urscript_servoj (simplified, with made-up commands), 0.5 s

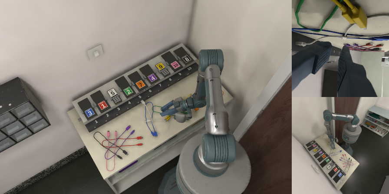R joints 33 72 115 -94 -61 3, 451 -16 861, 37 80 -48, -85 49 17, 17. Torso joints 346. Base. Camera -120 429 2403, 42 -24 -88, -55 -84 -3
servoj([0.5770, 1.2637, 2.0041, -1.6472, -1.0612, 0.0448])
rq_move(208)
set_torso([0.346])
set_base([0.000, 0.000, 0.0000])

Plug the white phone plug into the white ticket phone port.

servoj([0.4378, 1.2202, 2.0110, -1.5823, -1.0026, 0.0591])
set_base([0.000, 0.000, -0.0002])
